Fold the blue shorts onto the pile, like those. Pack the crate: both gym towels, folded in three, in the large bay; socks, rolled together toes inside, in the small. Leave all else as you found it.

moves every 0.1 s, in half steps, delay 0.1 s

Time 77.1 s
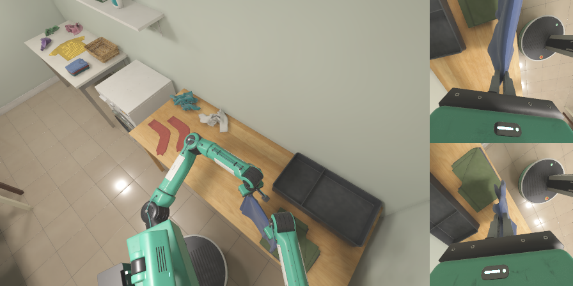C557 R546762287500600500411500455008e550727196 L524762333501600500411500455008e455730391

hold
hold
hold
hold
hold
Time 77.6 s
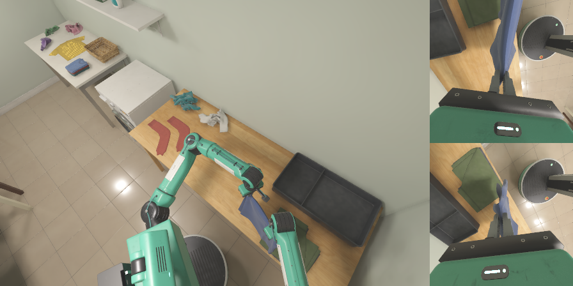C557 R546762287500600500411500455008e550727196 L524762333501600500411500455008e455730391

hold
hold
hold
hold
hold
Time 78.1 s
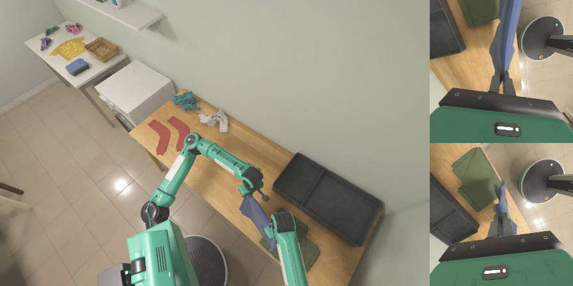C557 R546762287500600500411500455008e550727196 L524762333501600500411500455008e455730391

hold
hold
hold
hold
hold
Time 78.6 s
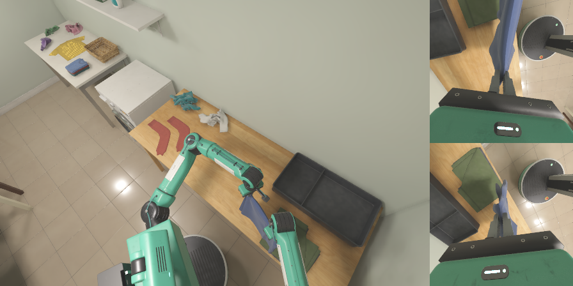C557 R546762287500600500411500455008e550727196 L524762333501600500411500455008e455730391

hold
hold
hold
hold
hold
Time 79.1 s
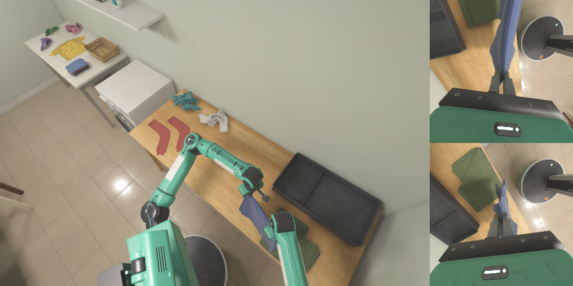C557 R546762287500600500411500455008e550727196 L524762333501600500411500455008e455730391

hold
hold
hold
hold
hold
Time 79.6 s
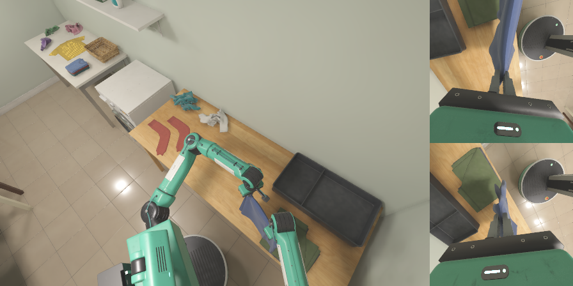C557 R546762287500600500411500455008e550727196 L524762333501600500411500455008e455730391

hold
hold
hold
R522506502502496499500 L516506501502498499500
R546516507504494495500 L535514502504494495500
